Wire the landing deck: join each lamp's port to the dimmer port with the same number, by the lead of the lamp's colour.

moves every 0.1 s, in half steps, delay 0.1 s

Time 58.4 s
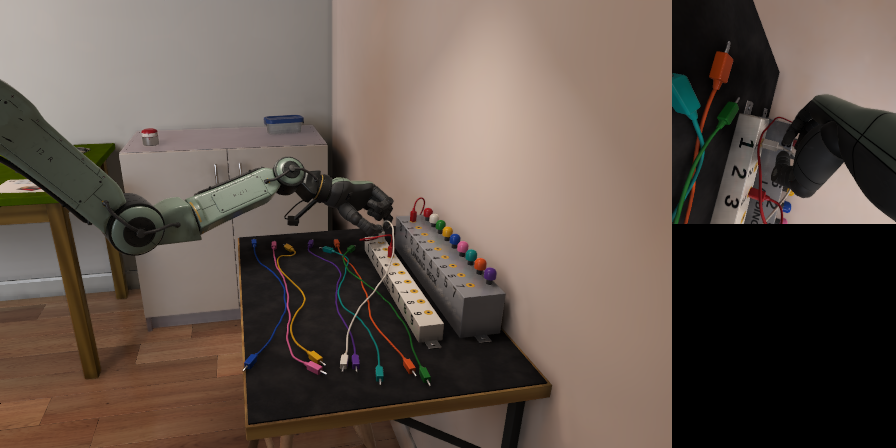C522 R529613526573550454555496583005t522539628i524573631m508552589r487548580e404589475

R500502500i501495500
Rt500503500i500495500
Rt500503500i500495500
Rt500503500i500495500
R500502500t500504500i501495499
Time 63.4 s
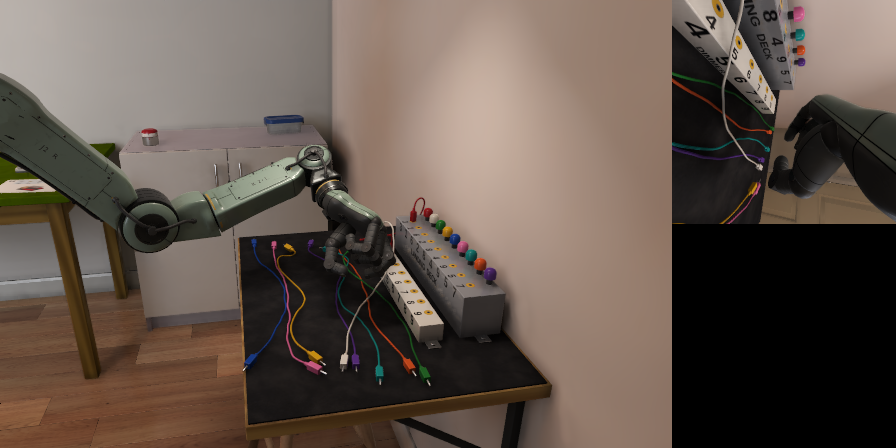C522 R508609456478565427593491463016t522532629i523581631m508552590r487548580e415585469

R494528430505534503500
R494528430503536503500
R494526430504536501500
R495524434506532502500
R496514460504518501500
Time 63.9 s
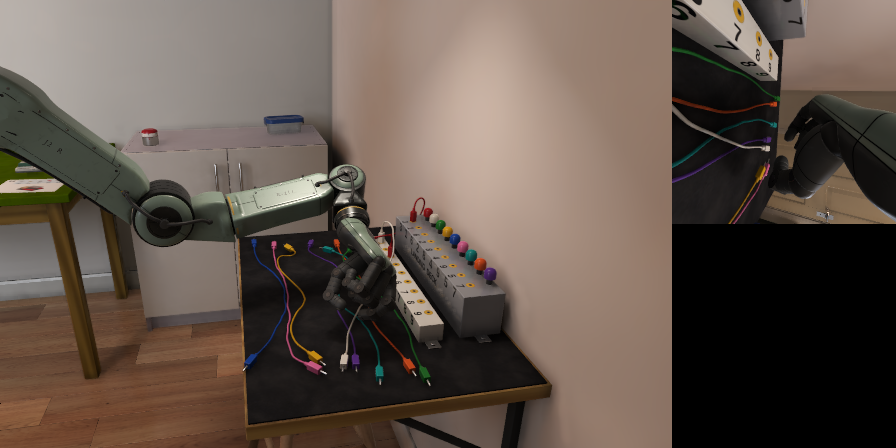C522 R505617436453566442575495434016t522532629i523581631m508552590r487548580e425579462

R497504487500506500500
R499500502
hold
R501502496
R495512474
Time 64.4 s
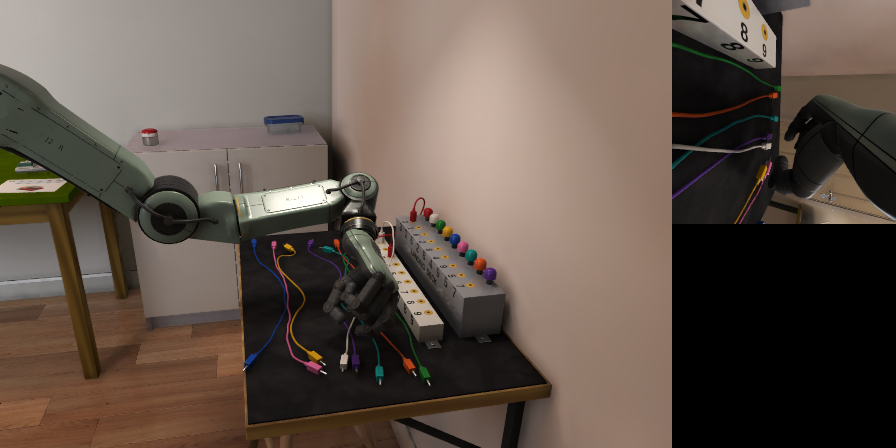C522 R504619432448567447569496427016t522532629i523581631m508552590r487548580e428576460

R488522453
R486526444500502500500
R487528447
R492530467
R496532491
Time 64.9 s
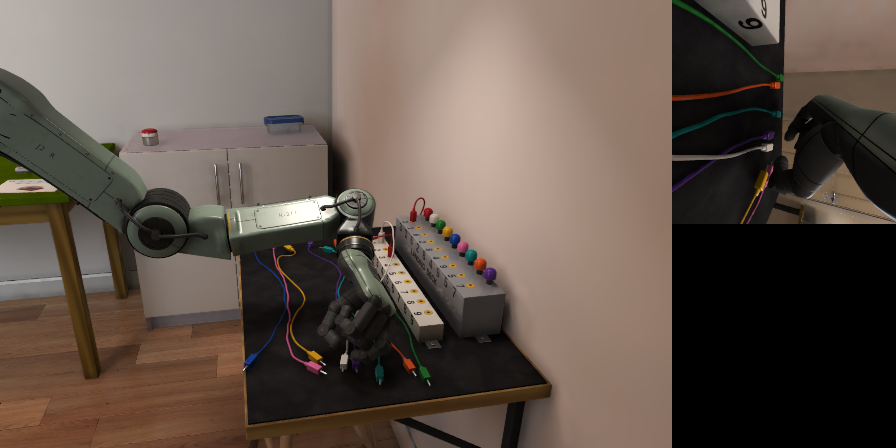C522 R501625419447567448568497427016t522532629i523581631m508552590r487548580e424582453

R501522513
R502512523
R504506524
R503504519
hold
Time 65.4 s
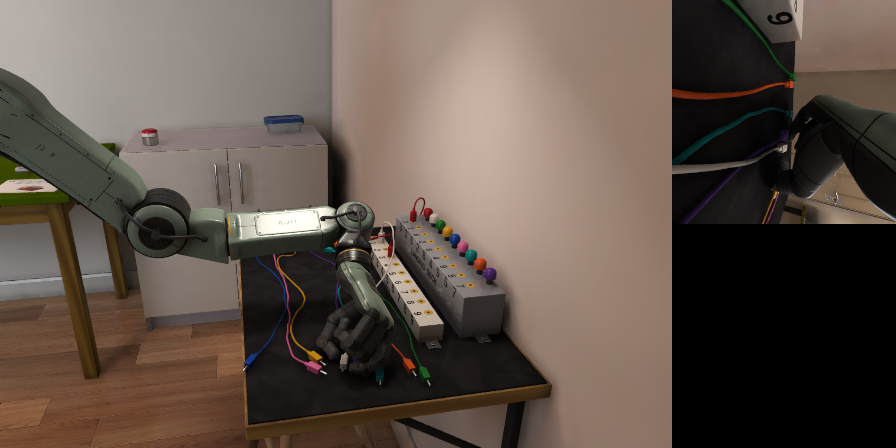C522 R501630422447567448568496427016t522532629i523581631m508552590r487548580e425580455

Ri500499500
Rt501499500
hold
Rt501501500
Rt501504500
hold
